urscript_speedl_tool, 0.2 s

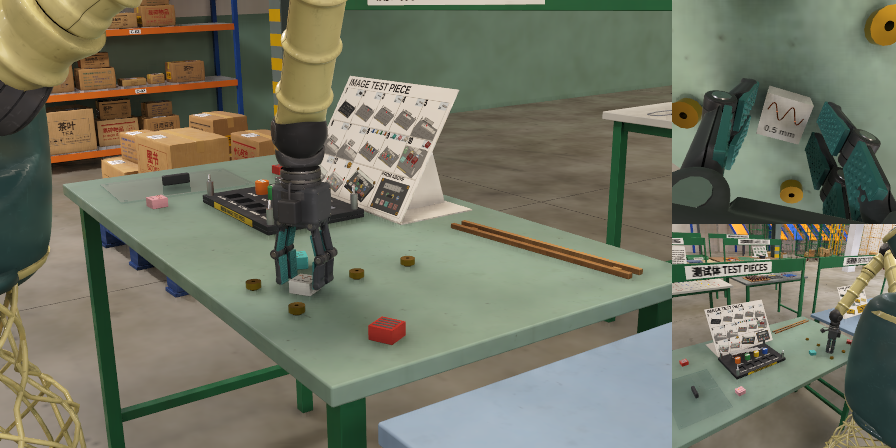R -64 433 1243, 0 100 0, 89 0 -46, 54. Base. Camera 466, -1 27 96, 100 3 0

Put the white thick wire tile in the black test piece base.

speedl(in_tool([0.000, 0.001, 0.010, 0.00, 0.00, 0.00]), a=5)
rq_move(131)
set_base([0.000, 0.000, 0.00])
